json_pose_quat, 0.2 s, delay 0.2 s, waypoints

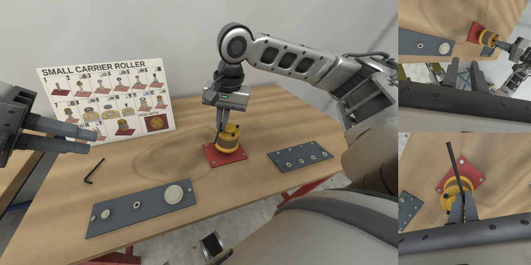R 355 -235 159, -1 0 -100, 72 69 0, 4. L 353 78 240, 1 -71 -71, 0 -71 71, 23. Base. Camera 113 -37 423, 64 -32 -70, -45 -89 0
{"right": {"position": [0.355, -0.235, 0.159], "rotation": [0.003, -0.391, -0.921, 0.001], "gripper": 0.004}, "left": {"position": [0.353, 0.078, 0.240], "rotation": [0.382, 0.924, 0.003, 0.004], "gripper": 0.023}, "base": [0.000, 0.000, 0.000]}

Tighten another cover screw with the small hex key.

{"right": {"position": [0.359, -0.233, 0.157], "rotation": [0.002, -0.611, -0.792, 0.000], "gripper": 0.000}, "left": {"position": [0.353, 0.077, 0.239], "rotation": [0.381, 0.924, 0.005, 0.004]}}
